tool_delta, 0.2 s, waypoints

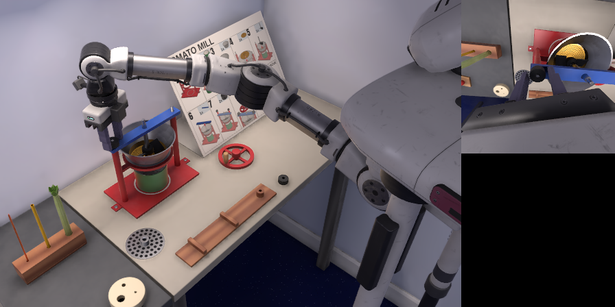R -293 757 916, 0 100 0, 40 0 92, 39. Base. Camera 1802, 0 66 75, 100 0 0

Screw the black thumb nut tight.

R500500499500500485461 B500500500
